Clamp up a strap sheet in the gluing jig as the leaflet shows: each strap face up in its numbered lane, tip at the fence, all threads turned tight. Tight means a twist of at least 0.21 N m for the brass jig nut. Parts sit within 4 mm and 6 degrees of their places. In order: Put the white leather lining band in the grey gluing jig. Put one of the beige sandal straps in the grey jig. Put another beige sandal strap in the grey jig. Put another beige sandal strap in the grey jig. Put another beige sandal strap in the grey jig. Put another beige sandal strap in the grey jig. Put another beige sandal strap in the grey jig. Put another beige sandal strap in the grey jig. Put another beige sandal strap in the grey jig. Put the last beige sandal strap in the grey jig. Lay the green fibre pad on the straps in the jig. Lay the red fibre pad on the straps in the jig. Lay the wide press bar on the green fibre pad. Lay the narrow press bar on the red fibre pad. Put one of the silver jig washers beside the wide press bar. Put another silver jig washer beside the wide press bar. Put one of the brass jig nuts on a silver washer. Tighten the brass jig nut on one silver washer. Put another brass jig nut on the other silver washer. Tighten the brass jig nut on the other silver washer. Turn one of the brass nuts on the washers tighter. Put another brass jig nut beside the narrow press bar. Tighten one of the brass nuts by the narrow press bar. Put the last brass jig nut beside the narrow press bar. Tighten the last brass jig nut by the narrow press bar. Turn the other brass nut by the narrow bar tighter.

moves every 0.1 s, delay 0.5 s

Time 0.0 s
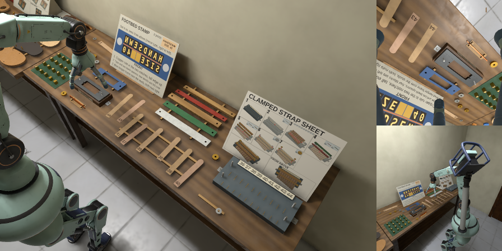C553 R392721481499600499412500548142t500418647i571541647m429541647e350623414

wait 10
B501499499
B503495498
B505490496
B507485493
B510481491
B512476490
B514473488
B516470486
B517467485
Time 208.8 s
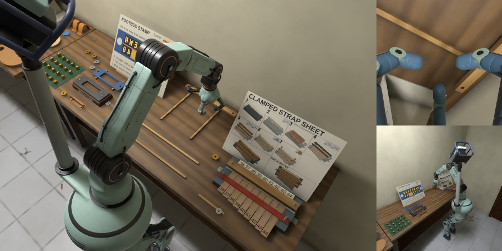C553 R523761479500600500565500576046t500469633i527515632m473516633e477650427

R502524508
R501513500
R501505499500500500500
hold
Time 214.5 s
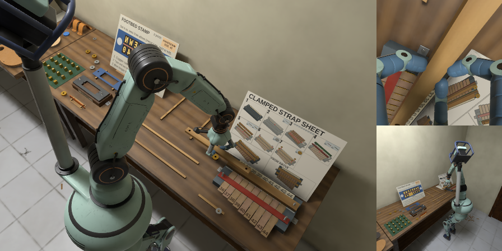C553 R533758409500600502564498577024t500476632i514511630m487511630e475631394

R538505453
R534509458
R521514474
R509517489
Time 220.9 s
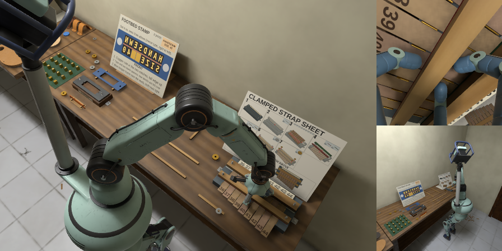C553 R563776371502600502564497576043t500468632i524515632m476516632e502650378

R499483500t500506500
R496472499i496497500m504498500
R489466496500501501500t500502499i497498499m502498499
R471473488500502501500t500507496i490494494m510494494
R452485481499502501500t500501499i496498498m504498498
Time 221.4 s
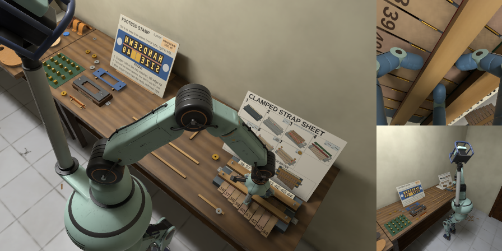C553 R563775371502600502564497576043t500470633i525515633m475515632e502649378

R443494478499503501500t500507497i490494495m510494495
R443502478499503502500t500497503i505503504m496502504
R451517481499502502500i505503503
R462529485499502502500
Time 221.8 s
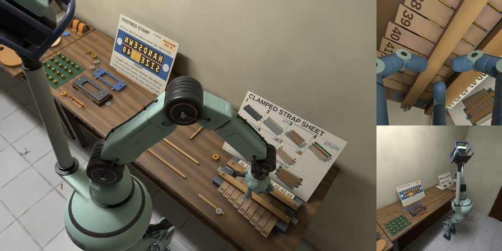C553 R557763369502600502566498575030t500476631i520511631m480512631e492640378

R479530491
R493525497
R499514500
R500505500500500500500
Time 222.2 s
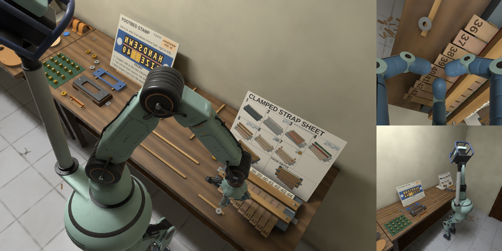C553 R533764360501600500568499573026t500477632i518510631m483510631e482632375

hold
R500500500
R500501501
R501506501
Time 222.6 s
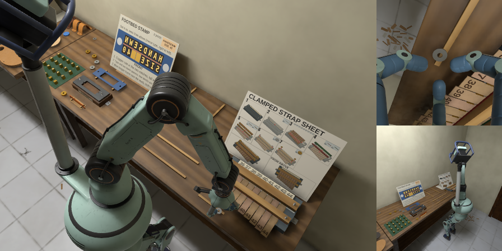C553 R528774357500600500569500572031t500476633i520512632m480511633e487636373

R501513501
R501517500
R501516500
R500512500
R500508500
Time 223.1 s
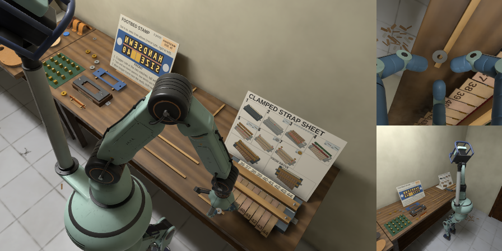C553 R528775358500600500569500572031t500476633i520512632m480511633e488637373

R500504500
hold
hold
hold
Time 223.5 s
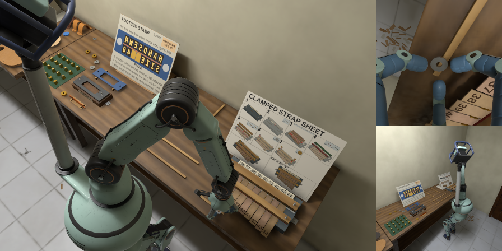C553 R528782358500600500569500572031t500476633i520512632m480512633e493641372

Rt500507500i496498501m505498500
hold
Ri496498500m505497499
Rt500504500i495497500m504497500
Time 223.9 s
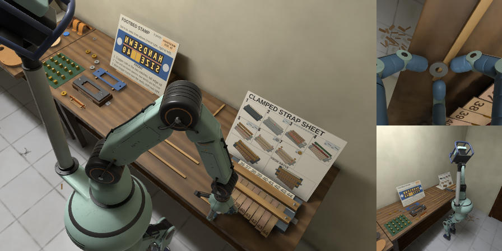C553 R528783358500600500569500572031t500476633i520512632m480512633e494641372

Rt500499499i499499499m500499499
Rt500501498i497498498m503498498
Rt500502498i497498498m503498498
Rm504498499
Rm503498499
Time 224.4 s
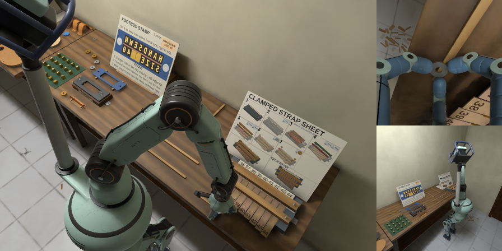C553 R528783358500600500569500572020t500483633i516510633m485509632e494641372

hold
hold
hold
R500496500
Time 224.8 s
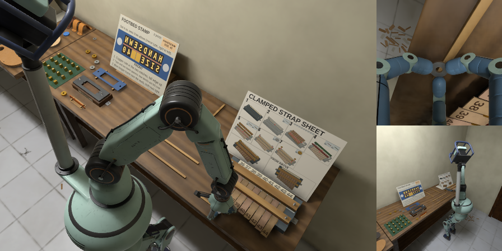C553 R528783358500600500569500572018t500482632i515508632m486508632e494641372

R500491500
R500488500
R500487500
R500485500
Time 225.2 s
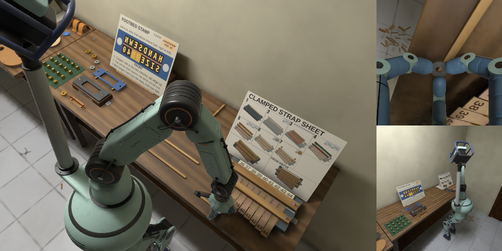C553 R528783358500600500569500572018t500482632i515508632m486508632e494641372

R501479500
R507468500
R517460500
R536469501
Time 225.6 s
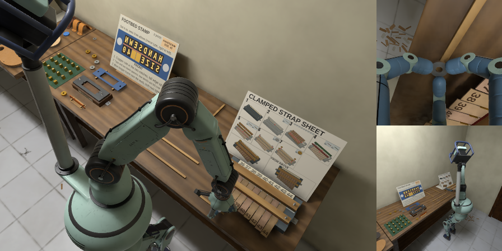C553 R528779358500600500569500572018t500483632i515508632m486508632e490638373

R553484501t500503499i496498498m504498498
R561494501i495498497m504497497
R562499501
R561500501t500503498
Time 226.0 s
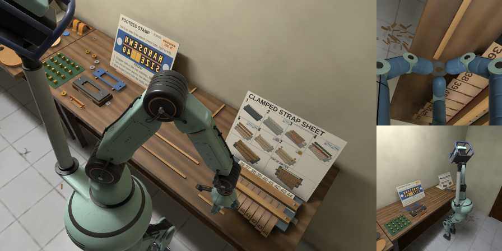C553 R532765358500600500569500572018t500483632i515508632m486508632e482632374

R562500501
R562500501
R562501501
R559501501
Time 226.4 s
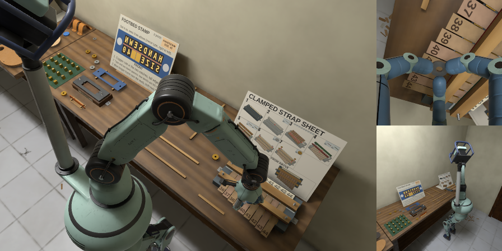C553 R557761358499600500569501572018t500483633i515508632m486508632e493641373

R555501501
R541502501
R526503500
R513502500
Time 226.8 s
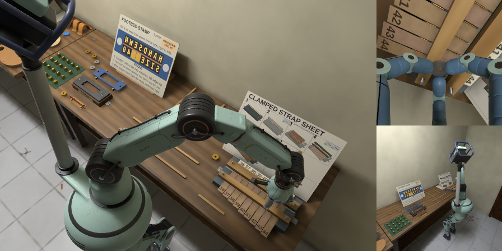C553 R584761358499600500569501572017t500483633i515508632m486508632e508657371

hold
Rt500502498i497499498m502498498
hold
hold
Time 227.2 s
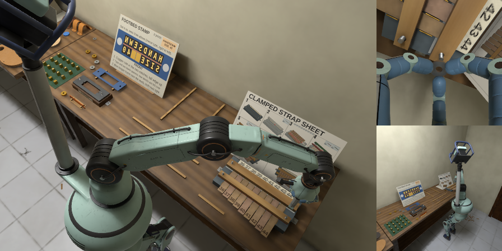C553 R602761359499600500569501572017t500483633i515508632m486508632e519677369

Ri497499499
hold
hold
R498506501
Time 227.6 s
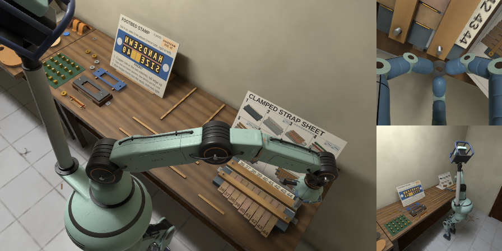C553 R603762359500600500569500572017t500482632i514509632m486508632e519678368

R496511502
R496511502
R498509500
R499509500
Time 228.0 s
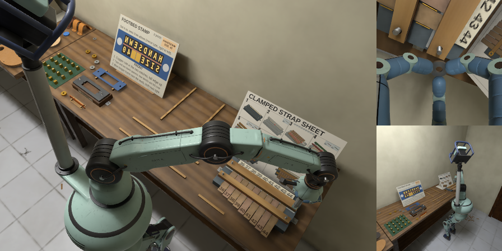C553 R603762359500600500569500572018t500483632i514509632m486508632e519678368

R500508500
R500507500
R500506500
R500504500
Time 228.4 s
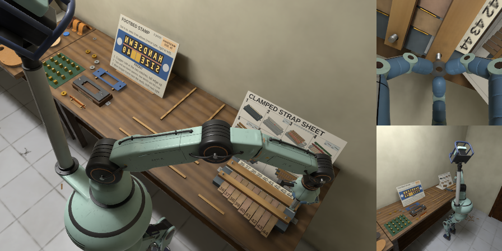C553 R601766359500600500569500572017t500483632i514509633m486508632e519678369

Ri497498498m503498499
hold
hold
R500504500
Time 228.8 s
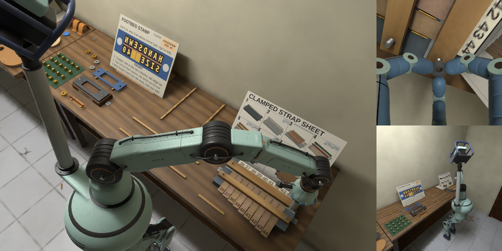C553 R601770359500600500569500572017t500483632i514509633m486508632e519679369

R500508500
R500508500
R500506500
hold
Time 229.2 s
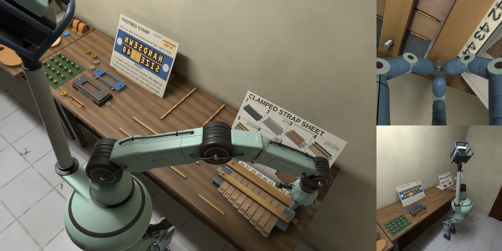C553 R601770359500600500569500572017t500482632i515508632m486508632e519679369

hold
hold
Rt500502500i498498499m502499499
Rt500501500i499499500m501500500
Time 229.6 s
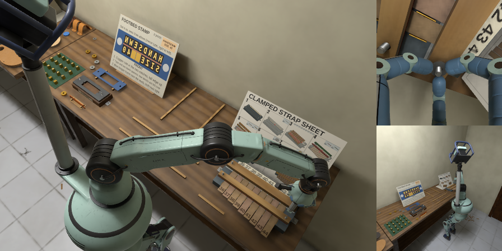C553 R601773359500600500569500572017t500482632i515508632m486508632e520681369

Rt500499500i501501500m499501500
Rt500496500i503502500m497502500
Rt500494500i505503500m495503500
Rt500496500m495503500
Rt500498500
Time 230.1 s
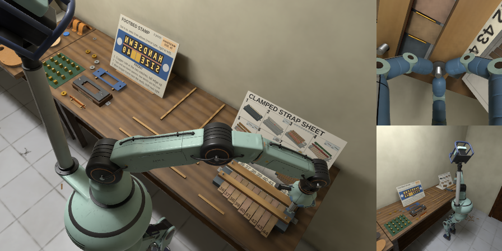C553 R601773359500600500569500572017t500483633i515508633m486508632e520681369

hold
hold
hold
R500495500
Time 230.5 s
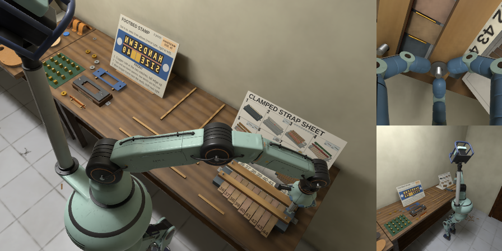C553 R601773359500600500569500572027t500478633i518511633m482510632e520681369

R500491500
R500488500
R500486500
R500477500
R500469500
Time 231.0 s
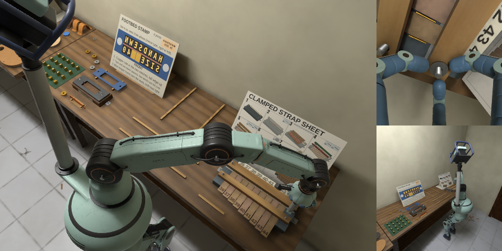C553 R601772359500600500569500572029t500477633i519511633m480511632e520680369

R500469500
R500475500
R499487500
R500496500
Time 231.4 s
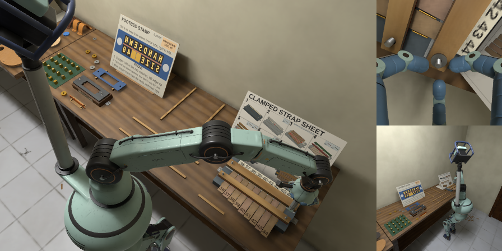C553 R601765359500600500569500572029t500477633i519511633m480511632e519677369

hold
hold
hold
B500501500
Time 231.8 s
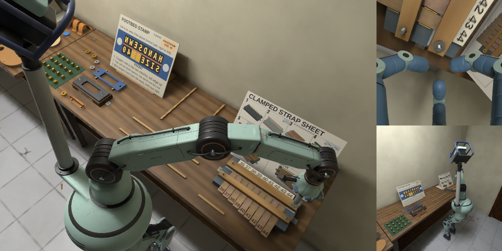C553 R601755359500600500569500572029t500477633i519511633m480511632e517673369

B500503500
B500505500
B500508500
B500510500
B500512500
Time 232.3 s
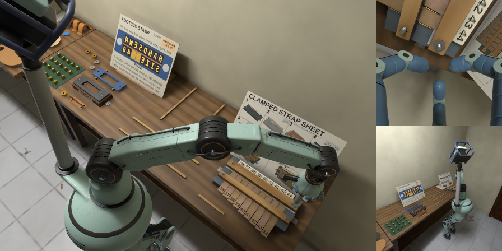C553 R601755359500600500569500572029t500477633i519511633m480511632e517673369

B500513500
B500515500
B500518500
B499520500
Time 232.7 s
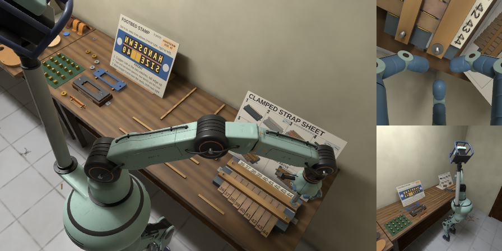C553 R599755361500600500569500572029t500477633i519511633m480511632e514673371

B499521500
B500523500
B500525500
B500527500
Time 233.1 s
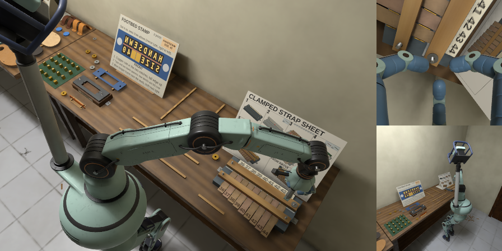C553 R594755365500600500569500572029t500477633i519511633m480511632e509673375

B500528500
B500529500
B499531500
B499533500
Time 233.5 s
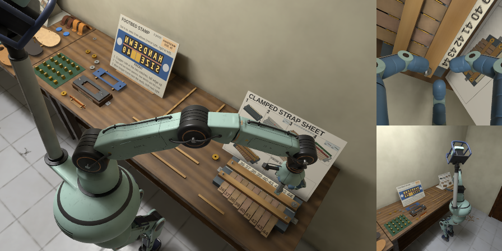C553 R586755372500600500569500572029t500477633i519511633m480511632e501673382

B500534500
B500534500
B500536500
B499537500
